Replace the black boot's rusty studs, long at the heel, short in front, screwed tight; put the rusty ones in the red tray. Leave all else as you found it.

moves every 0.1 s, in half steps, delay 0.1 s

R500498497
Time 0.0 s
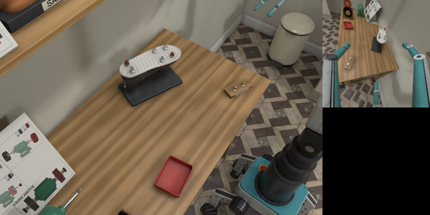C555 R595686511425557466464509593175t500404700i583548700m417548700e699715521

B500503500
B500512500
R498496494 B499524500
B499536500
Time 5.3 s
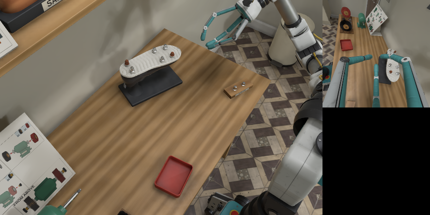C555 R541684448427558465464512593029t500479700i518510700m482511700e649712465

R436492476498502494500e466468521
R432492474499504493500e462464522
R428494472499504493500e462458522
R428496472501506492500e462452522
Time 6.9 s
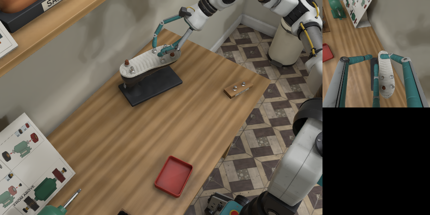C555 R500689444434575490491506599029t500479700i518510700m482511700e625672476

R486506534510518497500e508452497
R490502533509516498500e506456495
R492502529508514497500e508464497
R494500525508512497500e508468497
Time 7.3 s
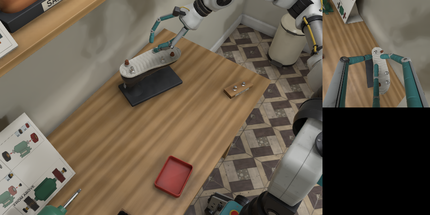C555 R498691451435576501502500600029t500479700i518510700m482511700e625662476

R496500521506510498500e508474497
R498498514e506484498
R501498507503504500500e507494499
Re507500499
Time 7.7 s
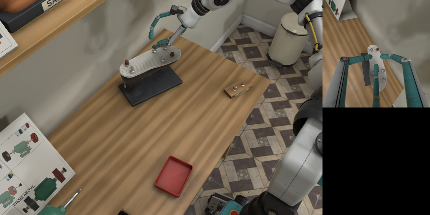C555 R497691455436577507507497600029t500479700i518510700m482511700e625656475

hold
hold
hold
hold
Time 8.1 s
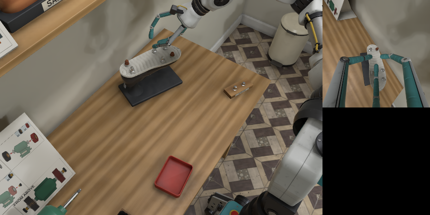C555 R497691456436577507507497600029t500479700i518510700m482511700e626656475

R495504496499506498500
R489512496496514498500
R479522496492524496500
R473528498488532494500
R470530498484538492500
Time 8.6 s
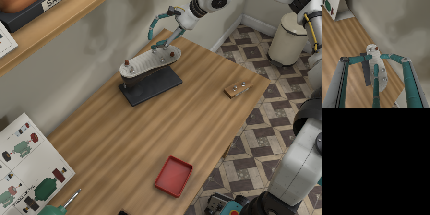C555 R495693456438578510514499599029t500479700i518510700m482511700e623655475

R468530497484542492500
R468530497484544492500
R469528499484544492500
R470522498484544492500
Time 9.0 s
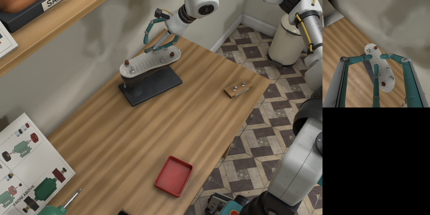C555 R490700457445582516537507592029t500479700i518510700m482511700e613654473

R472520499484544492500
R473518498484544492500
R473516498484544492500
R473514498484544492500e444490483
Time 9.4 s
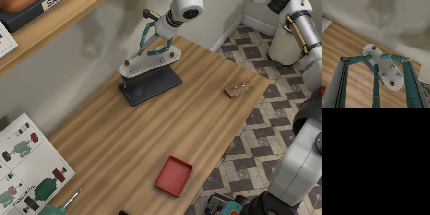C555 R486704457454586521561513578029t500479700i518510700m482511700e602652471

R474512500484544492500
R474508500484544492500
R474508500484542492500
R474508500484542492500
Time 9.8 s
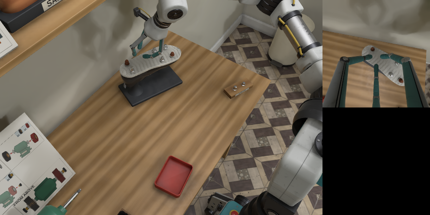C555 R482707458464591523580517558029t500479700i518510700m482511700e592650467

R477506500484544492500
R477504500485544491500
R478502502485544491500
R477502500484544492500
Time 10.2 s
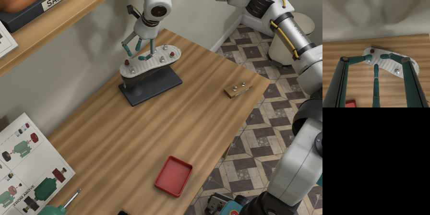C555 R478709458475594521593517533029t500479700i518510700m482511700e583650463

R478502502484544492500
R480502500484544492500
R480500500484542492500
R480500500485542494500
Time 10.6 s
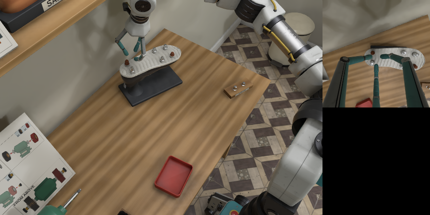C555 R475710459485597517599514506029t500479700i518510700m482511700e573651458

R478500502485544494500
R480502503484544492500
R480502503484544492500
R483502501485540494500
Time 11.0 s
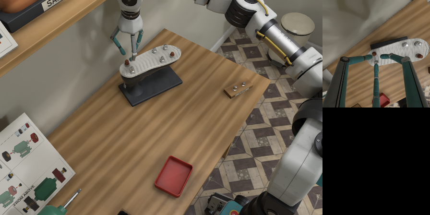C555 R472710459493599510597508479029t500479700i518510700m482511700e565652451

R484500499488536494500
R489500499491528495500
R492500499492522496500
hold
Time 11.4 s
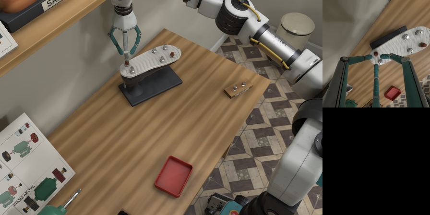C555 R469711459499600502591502458029t500479700i518510700m482511700e558653445

R499498498
hold
hold
hold
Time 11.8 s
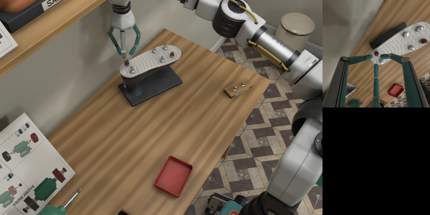C555 R469711459500600500588500453029t500479700i518510700m482511700e556654443

R502502499
R502506503
R502510506502500499500
R502510506502508499500
R501506502502542499500
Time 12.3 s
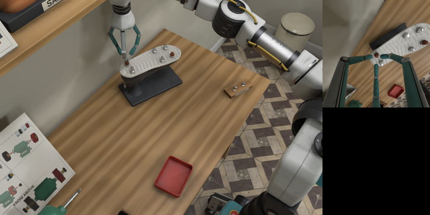C555 R469713460500600500588500453029t500479700i518510700m482511700e556654443

R502502499501580502500
R500500497501608502500
R502498496501618502500
R502498496500620500500
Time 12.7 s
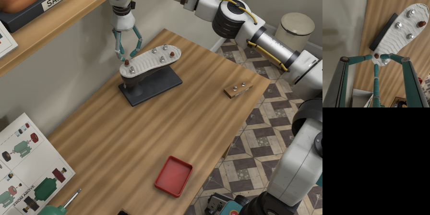C555 R468714461500600500557500418029t500479700i518510700m482511700e556655443

R502498496500622500500
R502498496500622500500
R502498496500622500500
R502498496500622500500
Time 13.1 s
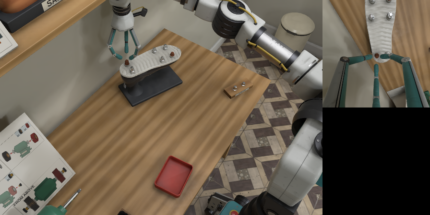C555 R469714461500600500488500401029t500479700i518510700m482511700e556655443

R502496496500622500500
R502496496500622500500
R502496496500616500500
R502498496500582500500
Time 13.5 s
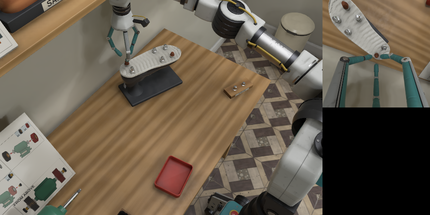C555 R469714461500600500425500434029t500479700i518510700m482511700e555655443

hold
hold
hold
hold
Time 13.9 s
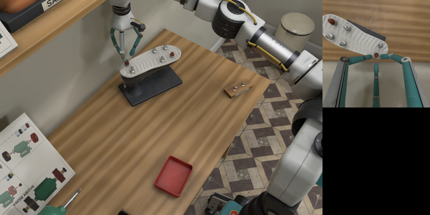C555 R469714461500600500410500456029t500479700i518510700m482511700e555655443

hold
hold
R503498498
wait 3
R502504496t500503500i497499500m503498500
R502510496t500507498i492496497m508495497
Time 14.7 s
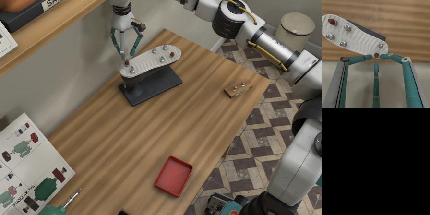C555 R469714461500600500410500456029t500479700i518510700m482511700e556655443

R502514496t500502500i498499500m502499500
R502514496503502500500
R504514495
R504514495
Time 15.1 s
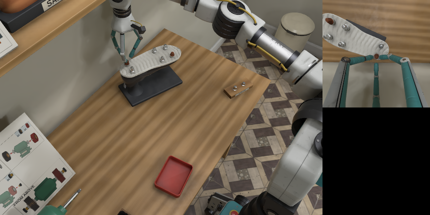C555 R469716461500600501410500457022t500482700i515509699m485509699e556656444

R502516496500500500500
R501516494
R501514494
R502514496
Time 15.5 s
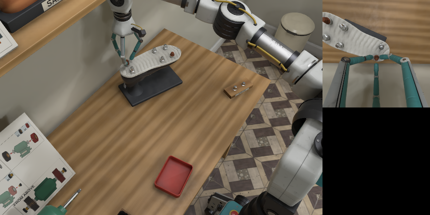C555 R469719461500600501410500457023t500482700i516509700m485509700e557657445

R502514496
R502514496
R502508496
hold
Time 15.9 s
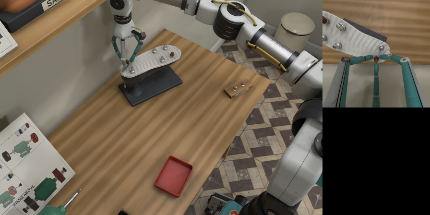C555 R469722460500600501410501457023t500482700i516509700m485509700e557659446

hold
hold
Rt500506500i495497500m505497500
hold
Rt500506500i495497500
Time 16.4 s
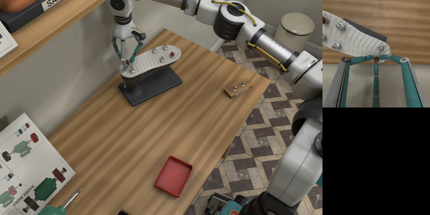C555 R469722460500600501410500457018t500485700i514508700m487508700e557659446

Rt500506500i495497500m505497500
Rt500506500i495497500m505497500
Rt500502499i497499499m502499499
Rt500506497i491495496m508495496
Rt500511495i485491493m514491493
Rt500514494i483490492m517490492
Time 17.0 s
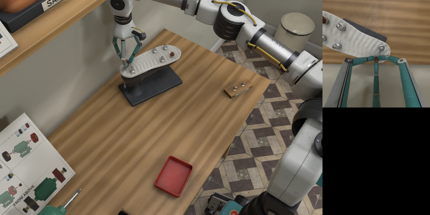C555 R469722460500600501410500457010t500489700i510506700m490506700e557659446

hold
R502498496500492500500t500513495
R502498496500480500500
R502498496500468500500
R502498496500462500500
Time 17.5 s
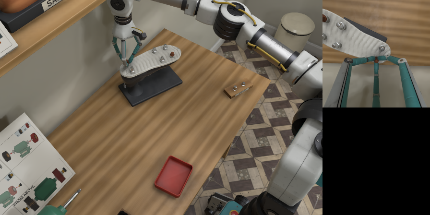C555 R469723460500600500412500453008t500490699i509506699m490506699e557659446

R502498496500460500500
R502496496500460500500
R502496496500462500500i486488493m518493493
R502496496500468500500
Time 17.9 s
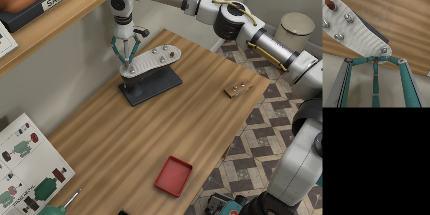C555 R469723460500600500425500434008t500490699i508507699m489504699e558659446

R502498496500472500500i488487494m519495493
R502498496500474500500
R502496496502472499500i489485494m521497493
R502496496502472499500
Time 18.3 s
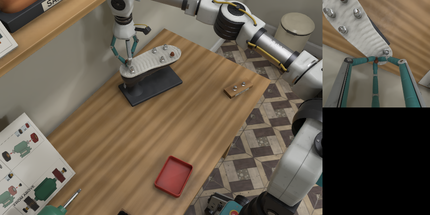C555 R469723460500600500438500421008t500490699i506508699m488503699e558659446

R502498496500474500500i491483494m522499493
R502498496500474500500
R500498497500474500500i492482494m523500493
R500498497500474500500
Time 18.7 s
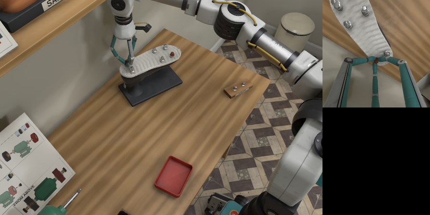C555 R470723460500600500451500413008t500490699i506508699m488502699e558659447

R500498497500474500500t499512496i493481494m524501493
R500498497500472500500
R500498497500468500500
R502498496500464500500
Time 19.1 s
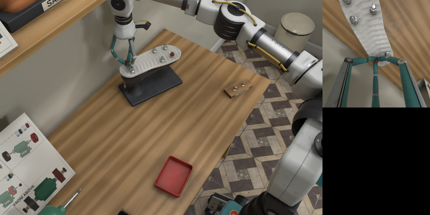C555 R469723460500600500466500406008t500490699i509505699m490505699e558659446

R504498495500458500500t499512496i484491493m514491493
R505498496502454499500t499512496i482494493m510488494
R505498496502462499500
Ri482495493m510486494
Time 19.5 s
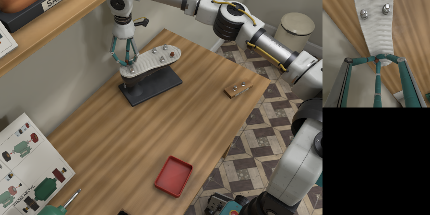C555 R469723461500600500489500401009t500490699i512500699m496510699e557659446

R502498496500490500500
Ri481495493m511486494
Ri481495493m511485494
hold
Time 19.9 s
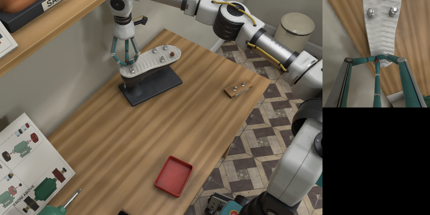C555 R469723461500600501499501400008t500490699i511501699m494509699e557659446

R503498498500496500500i482497494m509484494
R503498498500478500500t500511496i483499494m508484494
R503498498500454500500t500510497i484500495m507484495
R502498496500428500500
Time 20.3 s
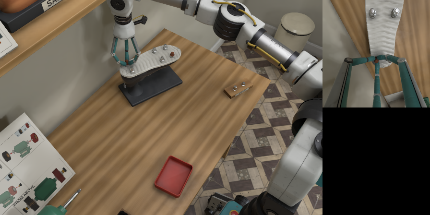C555 R469723461500600500507500400008t500490699i510503699m492508699e557660446

R500498497500408500500t500509497i486498495m509486495
R499498496502392499500i487496496
R499498496502382499500i490494496m512491495
R498498494500376500500i492493496m514494495
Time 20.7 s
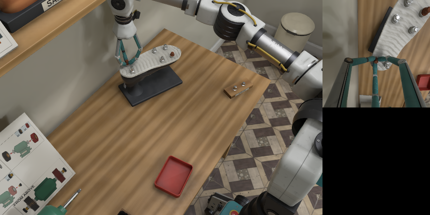C555 R469723461500600501558500419009t500490699i507507699m487502700e557660446

R499498493500374500500i493492496m515497495
R499498493500372500500m516498495
R501498494500372500500i492492496
R502498493500372500500
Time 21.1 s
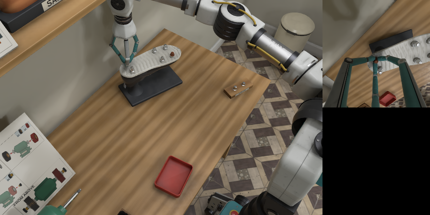C555 R469723461500600501598500481009t500490699i508506699m488503699e557660446

R504498495502372499500
R504498495502372499500
R502498496502372499500
R503498498499374498500
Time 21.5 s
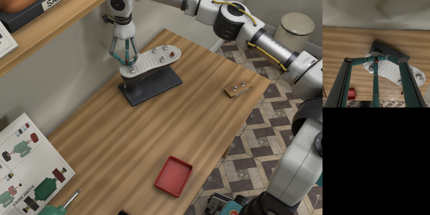C555 R469723460500600501584500554009t500490699i510505699m489504699e557660446

R503498498499374498500
R503498498499374498500
R503498498502372499500
R503498498502372499500
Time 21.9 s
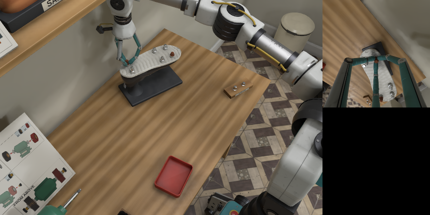C555 R469723460500600500524500597009t500490699i510505699m489505699e557660446

R503498498500372500500
R502498499500374500500t499508498i488495496m514496495
R502498499500380500500
R502498499500416500500
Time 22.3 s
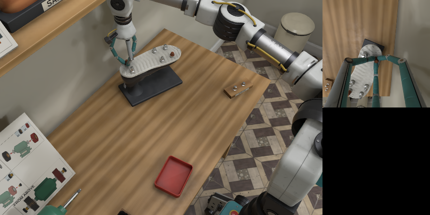C555 R469723460500600500450500587009t500490699i510505699m490505699e557660446

R502498499500456500500
hold
hold
hold
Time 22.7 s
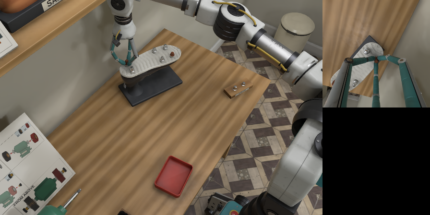C555 R469722460500600500428500569009t500490699i510505699m490505699e557660446

Rt500506498i491496497m511497496
Rt500502499i497499499m504499499
Rt500499500i501500500m499500500
Rt500499500i501501500m499501500
Rt500498500i501501500m498501500
Rt500498500i501501500m498502500
Rt500496500i503502500m497502500
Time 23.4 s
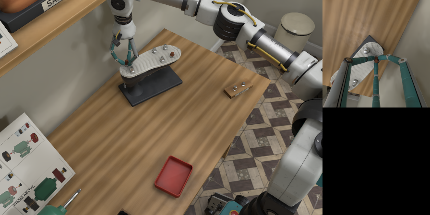C555 R469723461500600500428500570013t500487700i512506700m488506699e557660446

hold
hold
hold
R502498496502506499500
R502498496500544500500
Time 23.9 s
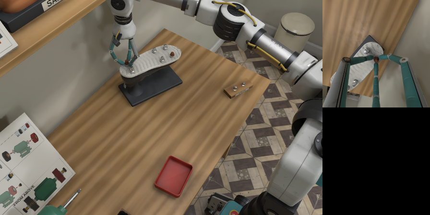C555 R469723461500600500428500570020t500484700i515508700m486508699e557660446

R502498496500588500500
R500498497500620500500
R500498497500630500500
R502498496501634502500m500501500
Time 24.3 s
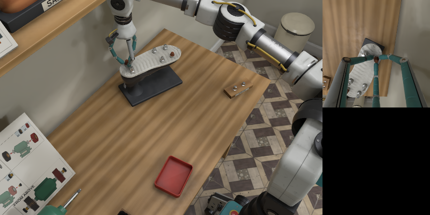C555 R469723461500600500462500593020t500484700i515508700m486508700e557660446

R502496496501634502500
R503496498501636502500
R500496497500636500500
R500498497500636500500
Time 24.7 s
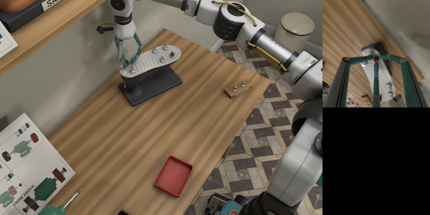C555 R469723461500600501540500591020t500484700i515508700m486509700e557660446

R502498496500636500500
R502498496501634502500
R502498496501634502500
R502498496501634502500
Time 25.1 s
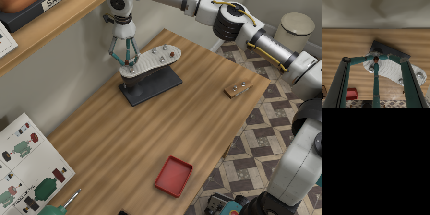C555 R469723460500600500594500534020t500484700i515508700m486509700e557660446

R500498497500636500500
R500498497500636500500
R500498497500636500500
R502498496500636500500
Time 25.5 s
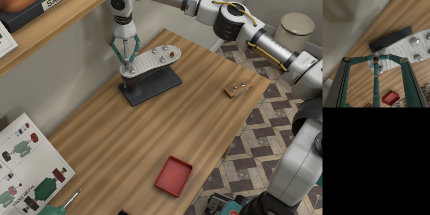C555 R469723461500600500589500455020t500484700i515508700m486509700e557660446

R502496496500636500500
R502496496501636502500
R502498496501634502500
R502498496500634500500
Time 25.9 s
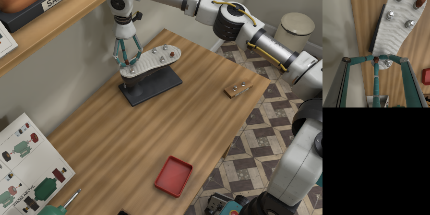C555 R469723460500600500528500404020t500484700i515508700m486509700e557660446

R500498497500636500500e495494491
R500498497500636500500
R502496496500636500500
R502498496500634500500
